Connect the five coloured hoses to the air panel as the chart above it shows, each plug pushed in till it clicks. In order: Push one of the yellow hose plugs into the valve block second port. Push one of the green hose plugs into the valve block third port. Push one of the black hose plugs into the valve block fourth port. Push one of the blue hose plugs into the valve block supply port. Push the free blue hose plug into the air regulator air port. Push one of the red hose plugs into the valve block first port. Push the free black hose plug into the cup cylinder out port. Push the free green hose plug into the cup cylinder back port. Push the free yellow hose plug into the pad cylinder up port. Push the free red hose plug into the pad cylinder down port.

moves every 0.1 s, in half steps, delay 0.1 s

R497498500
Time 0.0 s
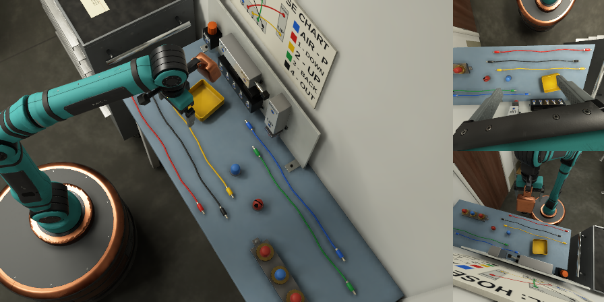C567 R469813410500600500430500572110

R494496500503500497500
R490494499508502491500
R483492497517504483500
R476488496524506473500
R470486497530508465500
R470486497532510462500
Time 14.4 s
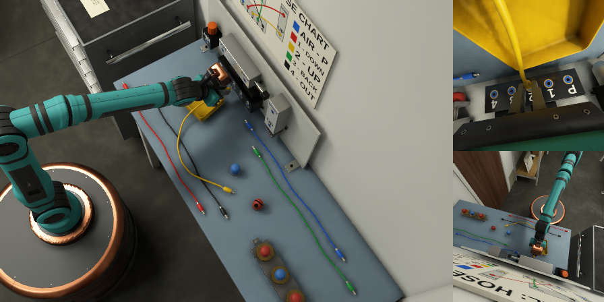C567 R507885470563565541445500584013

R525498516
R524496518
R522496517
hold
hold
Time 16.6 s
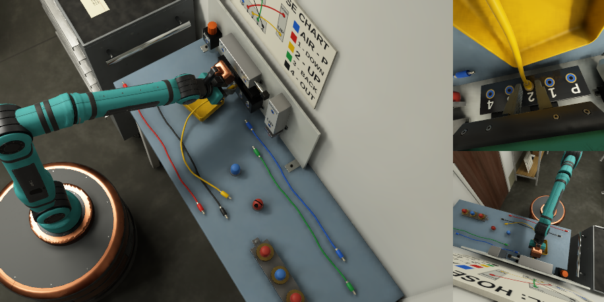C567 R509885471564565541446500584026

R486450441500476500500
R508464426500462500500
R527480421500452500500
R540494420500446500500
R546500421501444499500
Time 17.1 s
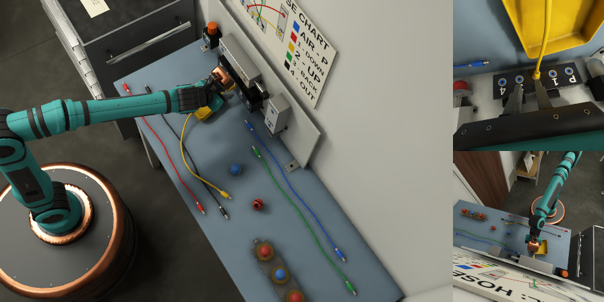C567 R508878460555566552431500572026

R549502419501442499500
R548500418502442499500
R548502416500442500500
R548504417500444500500
R547504416500444500500
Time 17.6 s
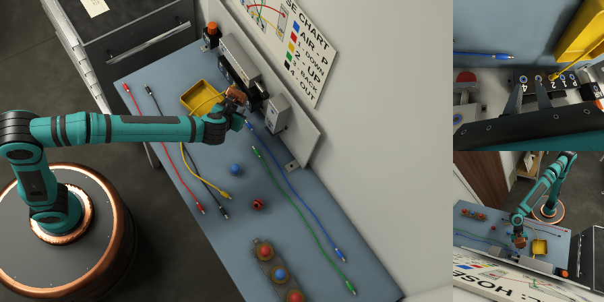C567 R518879444532565568409500542026

R547506415500444500500
R546504413500444500500
R545506412500442500500
R545506413500442500500
R545506411500442502500
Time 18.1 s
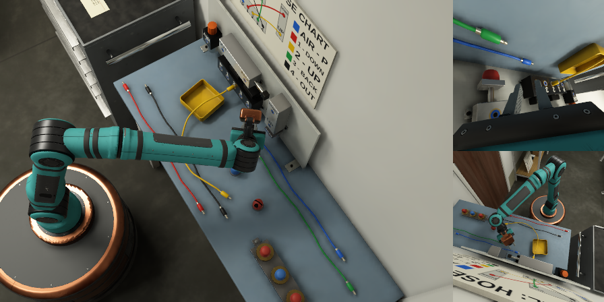C567 R527880428506565576400501507026

R546506411500444502500
R544508412498444502500
R540512418498444500500
R534516429498444500500
R523522446499448502500
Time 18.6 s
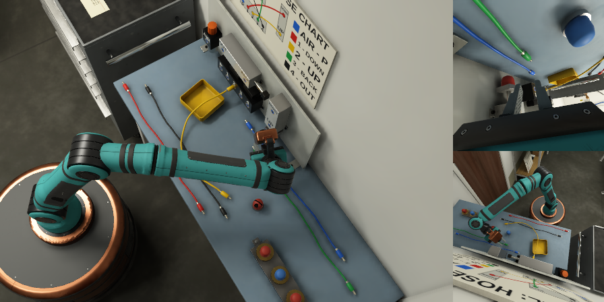C567 R536882412478565572405501470026

R513526462499456502500
R505524478499466502500
R501518489498476499500
R497510496500484500500
hold
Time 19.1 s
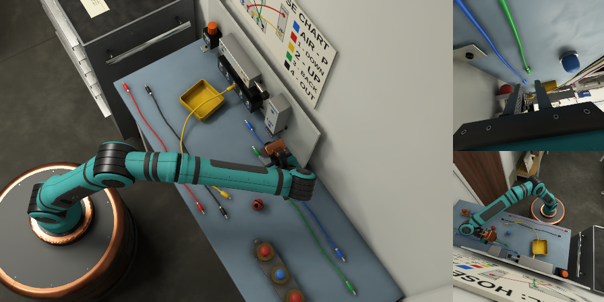C567 R539886405461566564415501447026

hold
hold
hold
R491504511
R483514522498502499500
R472526539
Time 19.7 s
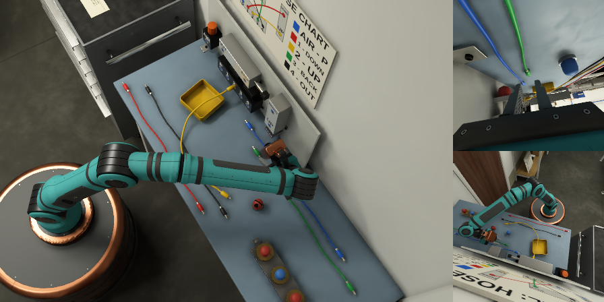C567 R538888406459565563416500445026

R465536549
R467542548500502500500
R472546539
R481538526
R487530513
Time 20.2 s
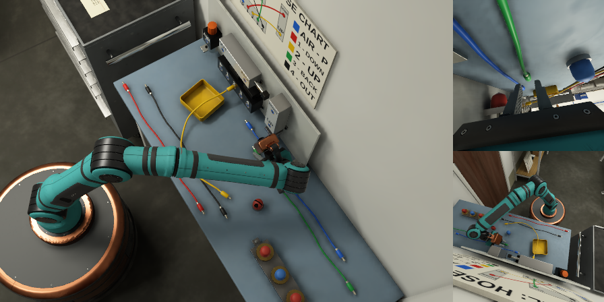C567 R533895414459565564416500446026

hold
hold
R497500501
hold
R497498501500500500474
